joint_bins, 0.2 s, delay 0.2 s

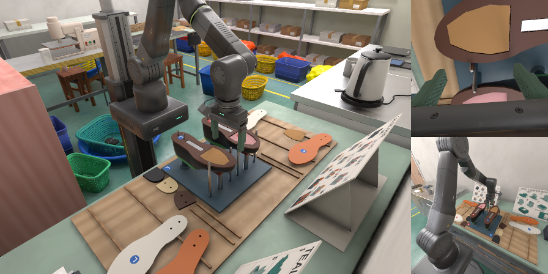R joints 1 40 83 1 57 -91, 574 -69 185, 1 1 -100, -100 0 -1, 93. Torso joints 505. Base. Camera 997 -575 650, -59 58 -56, 71 70 -3

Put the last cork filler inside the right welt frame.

109 131 125 133 127 141 216 128 128 128 128
